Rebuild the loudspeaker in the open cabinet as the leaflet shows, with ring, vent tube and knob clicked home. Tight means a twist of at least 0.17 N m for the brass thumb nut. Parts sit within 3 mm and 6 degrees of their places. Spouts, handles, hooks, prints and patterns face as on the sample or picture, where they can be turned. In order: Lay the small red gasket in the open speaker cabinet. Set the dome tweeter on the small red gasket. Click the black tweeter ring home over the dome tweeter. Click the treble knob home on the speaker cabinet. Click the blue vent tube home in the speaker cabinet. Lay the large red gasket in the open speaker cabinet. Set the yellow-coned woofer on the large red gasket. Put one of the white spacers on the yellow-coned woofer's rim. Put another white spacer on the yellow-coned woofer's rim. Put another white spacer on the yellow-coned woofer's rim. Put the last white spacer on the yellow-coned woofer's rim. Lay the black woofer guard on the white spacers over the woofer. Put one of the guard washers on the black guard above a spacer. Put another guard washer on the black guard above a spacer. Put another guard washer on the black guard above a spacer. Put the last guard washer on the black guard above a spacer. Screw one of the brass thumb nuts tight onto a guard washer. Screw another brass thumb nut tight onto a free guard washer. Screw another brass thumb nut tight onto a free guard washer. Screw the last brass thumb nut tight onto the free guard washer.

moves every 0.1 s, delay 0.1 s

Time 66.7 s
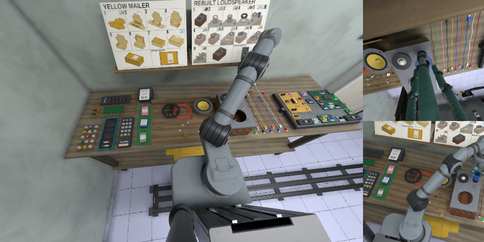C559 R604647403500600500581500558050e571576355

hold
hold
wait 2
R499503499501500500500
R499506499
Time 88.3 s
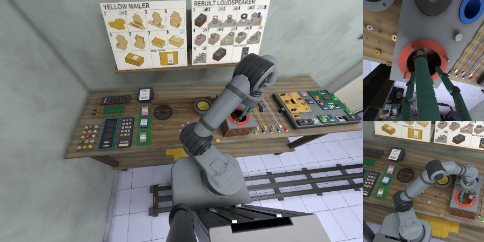C559 R596666362500600500537500593084e556564329

R500500501500500500490
R500500500500500500490
R501500499500500500486
hold
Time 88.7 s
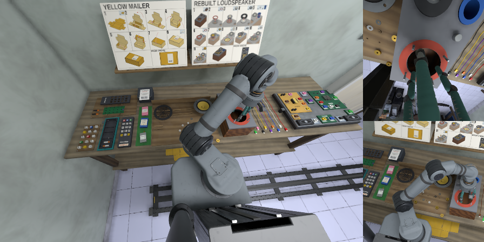C559 R596666362500600501537499593071e557564329

hold
hold
hold
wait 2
R500494500
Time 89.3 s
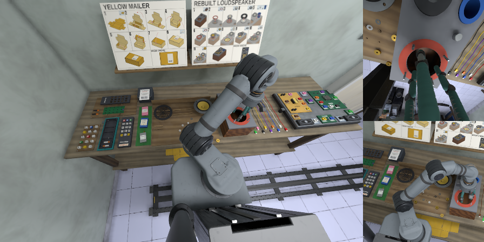C559 R596666362500600500537500593066e557564329

R499486501
R499474501
R496466502
R486466509e485490497
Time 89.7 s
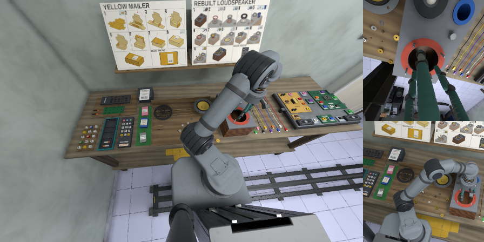C559 R595656362500600501537499593066e554559327

R476472516499501500540
R464482523499501500540
R457490528500501500540
R454498529500501500540
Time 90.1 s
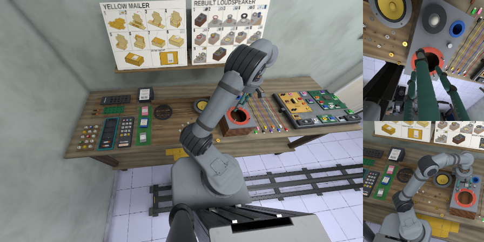C559 R581647371501600500538500592081e544557329

R455504529500501500537
R455510529500501500500
R456514529500501501500
R458519527500501501500
